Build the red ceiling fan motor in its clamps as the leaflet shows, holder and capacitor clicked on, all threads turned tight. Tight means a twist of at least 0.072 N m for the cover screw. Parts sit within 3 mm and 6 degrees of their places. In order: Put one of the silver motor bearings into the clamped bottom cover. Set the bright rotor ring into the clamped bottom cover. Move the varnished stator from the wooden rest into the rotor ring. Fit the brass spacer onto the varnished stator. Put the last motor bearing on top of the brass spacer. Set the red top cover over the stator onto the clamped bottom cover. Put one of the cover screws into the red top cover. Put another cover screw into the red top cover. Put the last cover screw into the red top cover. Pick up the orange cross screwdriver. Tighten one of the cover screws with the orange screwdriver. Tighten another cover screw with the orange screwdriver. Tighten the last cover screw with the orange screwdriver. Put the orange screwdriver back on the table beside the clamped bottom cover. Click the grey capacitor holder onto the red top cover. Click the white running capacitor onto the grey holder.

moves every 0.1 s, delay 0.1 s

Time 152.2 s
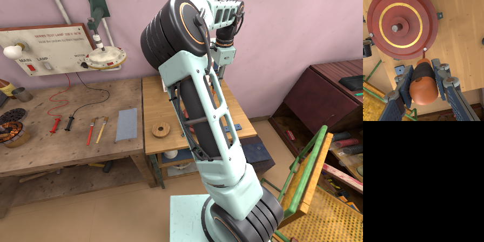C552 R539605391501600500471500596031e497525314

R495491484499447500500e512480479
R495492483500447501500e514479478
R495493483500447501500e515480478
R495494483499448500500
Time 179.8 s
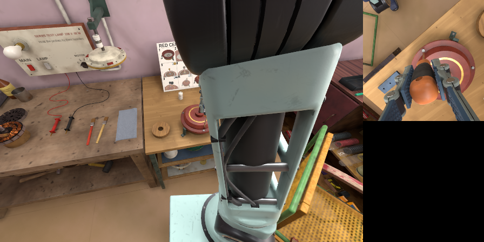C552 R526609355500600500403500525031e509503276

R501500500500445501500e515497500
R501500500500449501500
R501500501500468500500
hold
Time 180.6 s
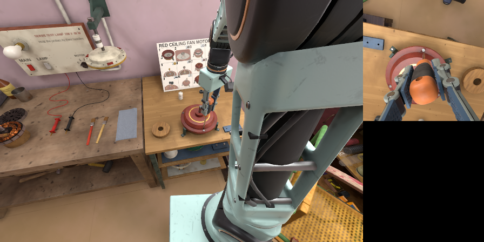C552 R527609355500600500421500439031e517501276

R500505500
R500507500500504500500
R500505500500524500500
R500503500500545499500e485504502
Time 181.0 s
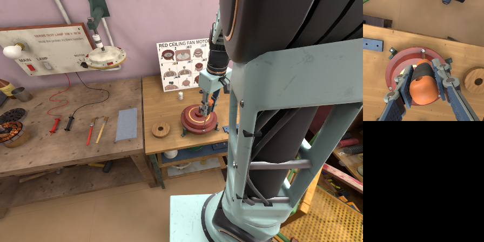C552 R527611355500600500417500444031e516501277

R499503500500556499500
R498503500500558499500e475506502
R499503500500558499500
R499503500499559499500
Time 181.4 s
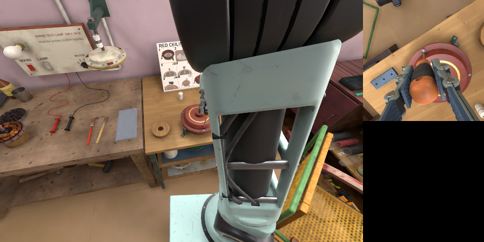C552 R527611355500600500401500510031e509503278

R499502500499559499500e465515506
R498502500499559499500
R498502500499558499500
R499502501499558499500
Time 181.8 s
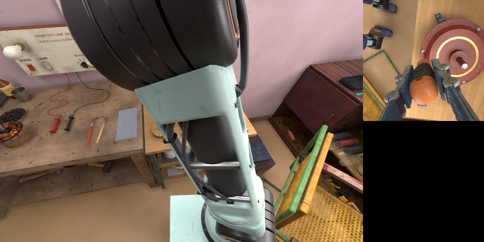C552 R526611355499600500453500588031e496508279

R501501502500558499500e462525511
R500500501500557499500
R500500501500557499500
R500500501499557499500
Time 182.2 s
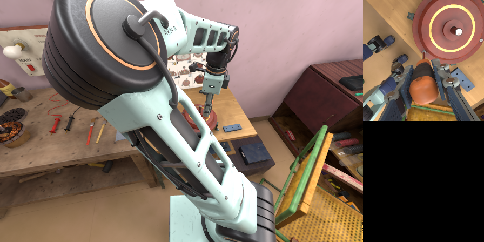C552 R526611355500600500537500593031e481518284

R501500501499558499500
R501500501499554500500
R500500500500534500500
hold
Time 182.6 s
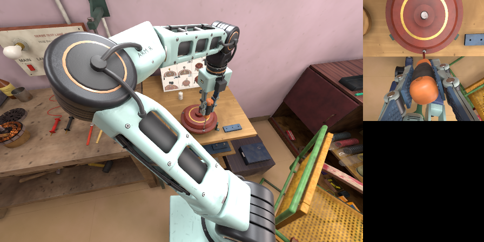C552 R527611356500600500592500538031e470530289

hold
hold
R500497500499500501500
R500494500499497501500
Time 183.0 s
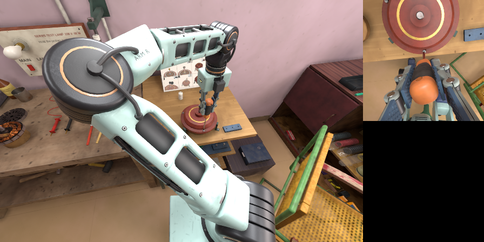C552 R526611356500600500594500535031e468531290

R500495500500477500500e507490495
R500498499501456500500
R500500499500447500500
R500500499500446500500
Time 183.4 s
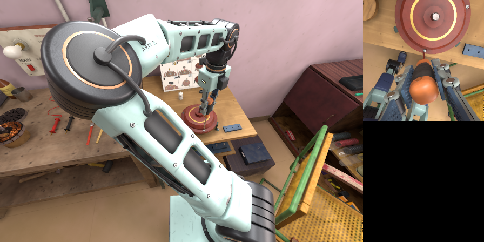C552 R526610356500600500571500571031e472526288

R499500500500444501500
R500500499500444501500e529476488
R501499499501445501500
R500500498500445500500
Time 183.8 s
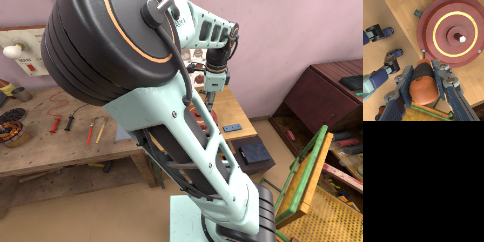C552 R526610355500600500496500600031e484515282

R500500498500446500500
R500500499500445501500e533483493
R501499499500445501500
R502499500500445501500
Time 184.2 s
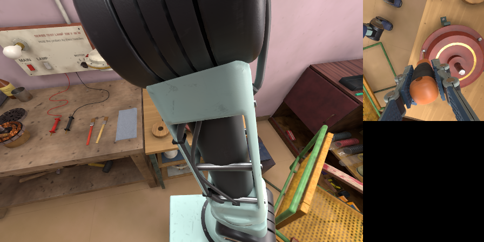C552 R526609355500600500424500565031e498506278

R501500500500446500500
R501500500500445500500e523493498
R501500500500445501500
R501500500500449501500
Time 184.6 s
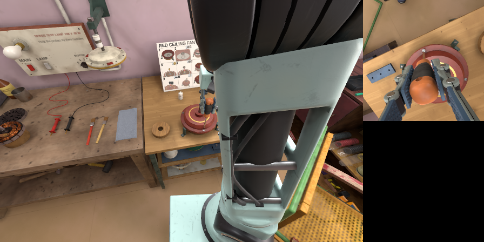C552 R527610355500600500401500488031e511502277

R501499500500469500500
R500499500500489500500
hold
hold
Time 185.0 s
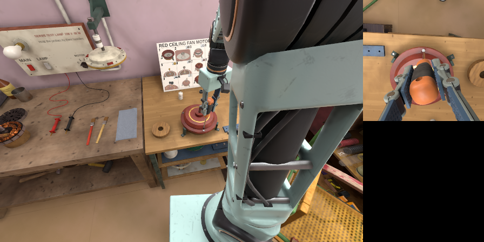C552 R527609355500600500413500451031e516501276

R500504500
R500508499500504500500
R499506499500523500500e488503502
R499504499500543499500e482504502
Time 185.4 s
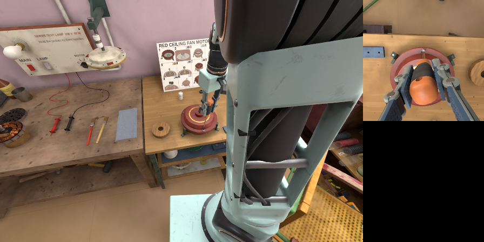C552 R527611355500600500410500457031e515501277

R498505500500553499500e478506503
R499505500500555499500e475508504
R499504500500557499500e471511505
R499504500499556499500e467513506
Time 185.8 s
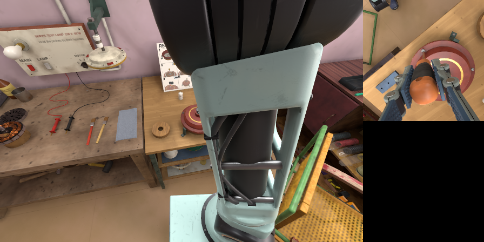C552 R526611355500600501405499532031e507503278

R499504500499557499500e464516508
R499504500499557499500e462519509
R499504501499556499500e463521510
R499503502500556499500e465523511
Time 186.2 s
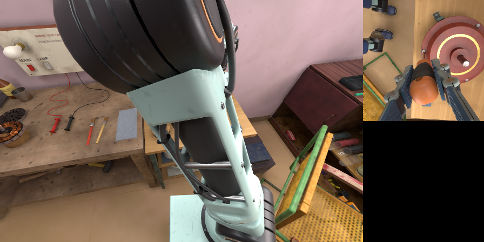C552 R526611355500600500460500591031e493509280

R500501501500556499500
R500501501500554499500
R500500500500488500500
hold
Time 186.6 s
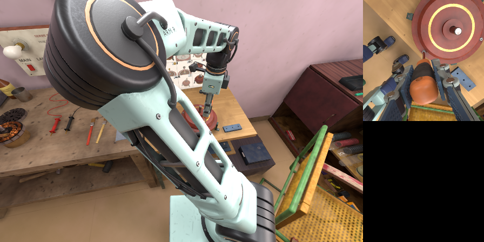C552 R526611355500600500528500596031e480518284

hold
hold
hold
hold
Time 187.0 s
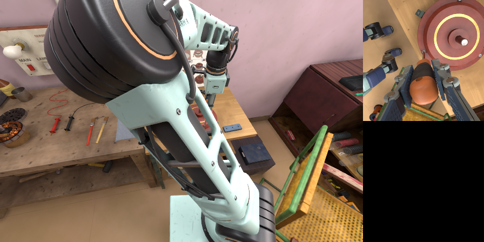C552 R526611355500600500501500600031e485515283

Re512491496
Re525484493
Re531482493
Re532483494
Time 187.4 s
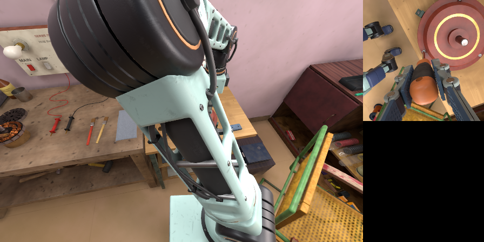C552 R526611355500600500501500600031e490511282

R500500500500499501500e532484495
Re532487496
Re531489496
R500499500e528491496
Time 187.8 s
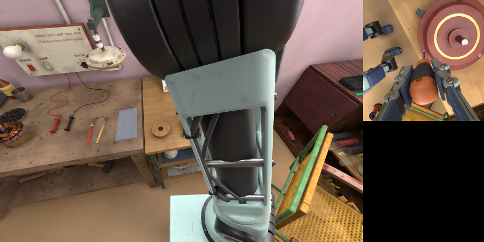C552 R526611355500600500500500600031e502505279

R500493500e523492495
R498487500500493500500e516494493
R490483500500474495500
R483487500499457490500
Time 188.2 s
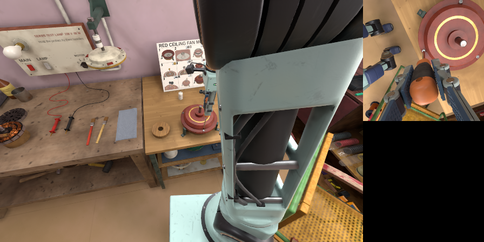C552 R525608355501600500491500600031e512502277

R478491501497449487500
R477493502496448487500
R477496502495449488500
R477498501493450487500
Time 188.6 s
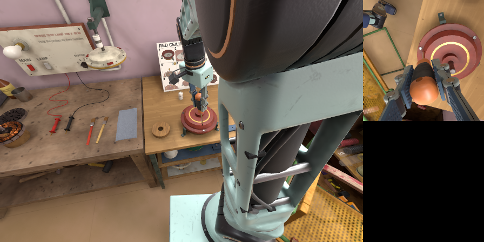C552 R517604356517598503433510573031e512501273

R477500500492451486500
R476501500491450485500e484504497
R477502499489451484500
R477504498488451483500
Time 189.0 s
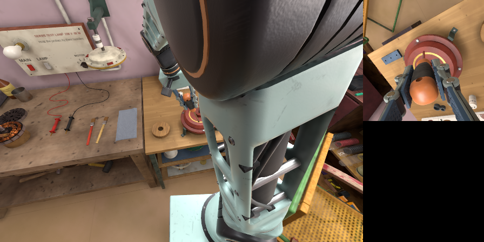C552 R507604356533594511406533507031e508502272

R479505497488453482500
R480506496487453481500
R480507496486454480500
R481509495484454477500
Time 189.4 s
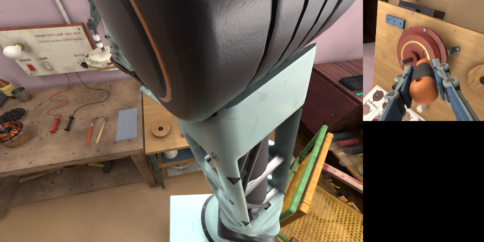C552 R496607355548584525446551432031e502504271

R483510495484456476500
R483510494484456474500e482507494
R484511493484458473500e480508492
R485513493484459471500
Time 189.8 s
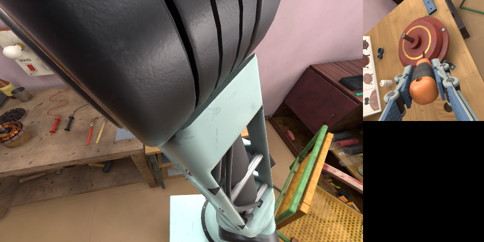C552 R489611352555572541519537409031e495506269

R487514494483460469500
R488515494484462468500
R489516493484464466500
R490519492490468468500e469519485
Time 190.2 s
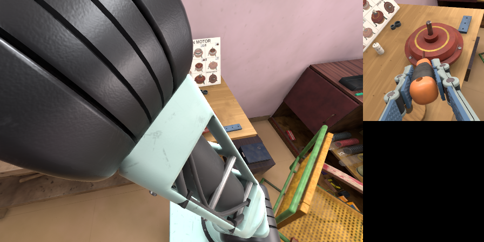C552 R483618349557557559575493435031e486511267

R492525492505477479500e458530473
R493530491519485493500
R496533491524488502500
R500535493524488505500
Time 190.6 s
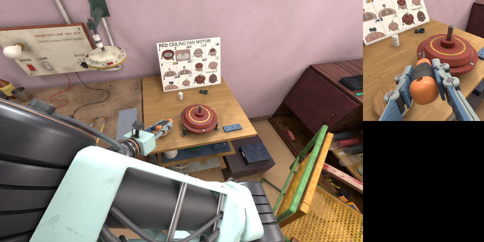C552 R480630345548534581588477458031e468524257

R505536494523488507500
R507537495521489508500
R506534497512493505500
R503531499504497502500e489545490
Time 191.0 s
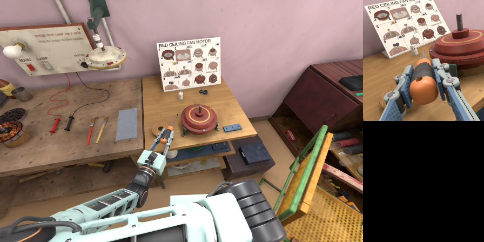C552 R482646343531508595595498469031e448558240

R501527500
R501521499
R501511500
hold
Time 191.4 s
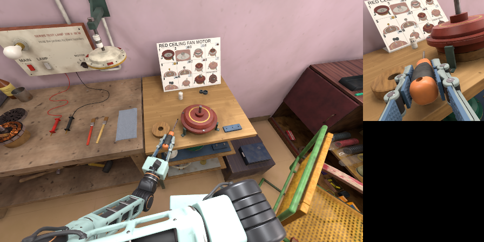C552 R483656343530507595595499470031e445574237

hold
hold
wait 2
R499499499
hold
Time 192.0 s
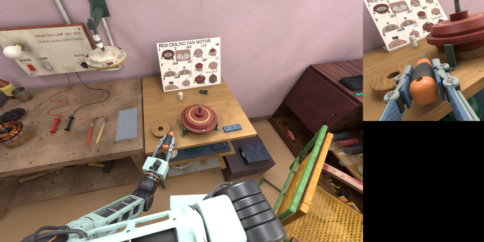C552 R482656343530507595595499470031e444574238

hold
R500501500
R502506501
R504512501501499500500
R503513500
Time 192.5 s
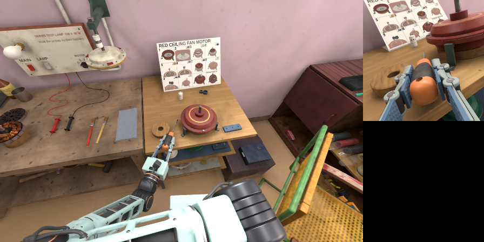C552 R482657343530507595595499470031e444575238

R501511500
R500509500
R500509500
hold
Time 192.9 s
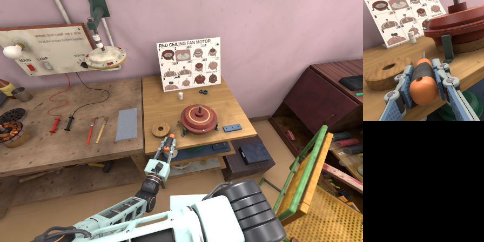C552 R483662343529506595596499471031e444581238

hold
R500501500499500501516
hold
R500501500
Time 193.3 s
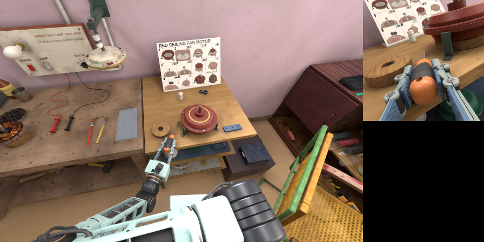C552 R483663343529507595596499471032e443582238

hold
R500500500499500500500
R500498500491500503500
R500495500482500506500
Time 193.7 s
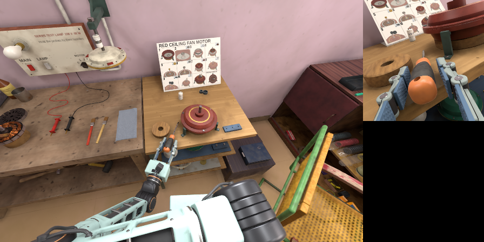C552 R483664343529508595596499471047e444581238

R501494500477501507500
R501495499477501507500
R501496499477500507500
R501496498477500507500
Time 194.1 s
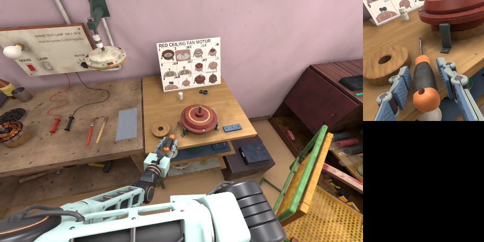C552 R483661343527538588596500471047e448556244

R501495498477500507500e532441531
R500494498479500506500e534449529
R500496499486500504500e523469518
Re508490506
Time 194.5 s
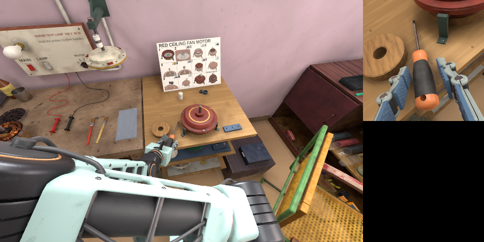C552 R483659342521568571596500471047e461531257

hold
hold
hold
hold
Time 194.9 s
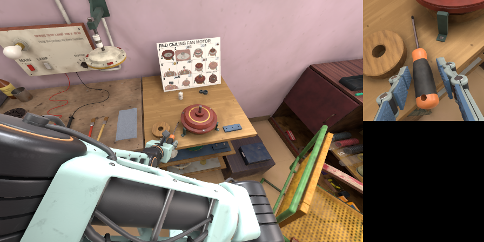C552 R483659342520571567596500471047e463529258

hold
R500501501
hold
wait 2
R498502500500501500497
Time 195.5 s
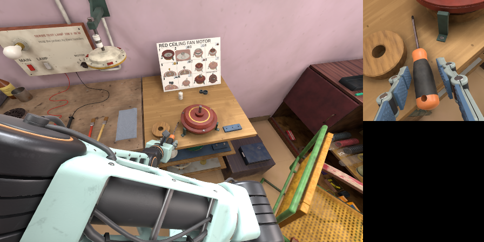C552 R483659342520571567596500471047e463529259

R497504500500501500471
hold
R500501500
hold
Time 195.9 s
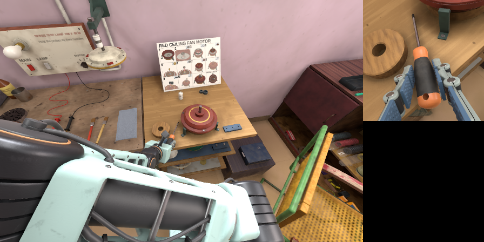C552 R482660342521571567595500470032e462531258

hold
hold
R500488500
R499474501
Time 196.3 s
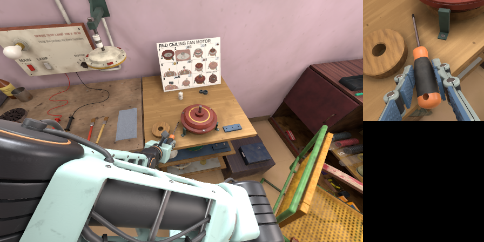C552 R482660342521571567595500470032e462531258

R498461503
R498455507500501500500
R497462519499506500500
R496474532499511500500
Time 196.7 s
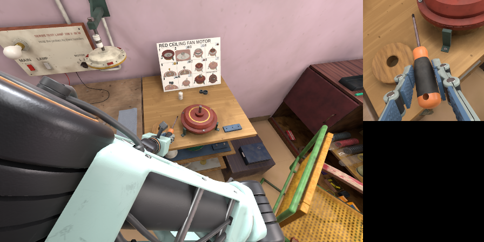C552 R481645344521571567595501470032e477516258

R495487544499514500500
R495496549499516500500
R496500552499516500500
R496501553500515500500
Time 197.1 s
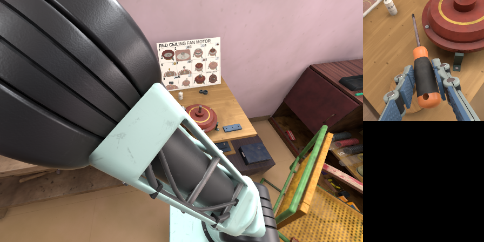C552 R480637361534573560587500451032e479516273

R498501553501516500500
R500502552502516500500
R505503550503516500500
R511504545503516499500
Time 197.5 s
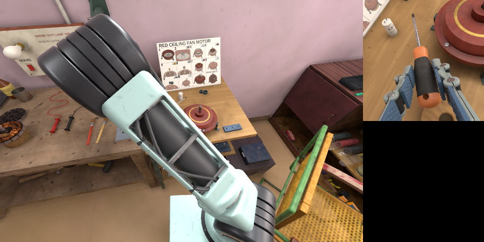C552 R479638384548573549572499431032e474527292

R518504539502517500500
R522505533500517501500
R527505528500517501500
R532506526501517500500
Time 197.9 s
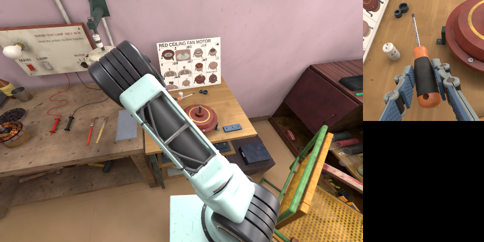C552 R486640401559572535552499414032e474540309

R533509525502517499500
R530512523502516498500
R521520516501511498500
R513528508501505499500
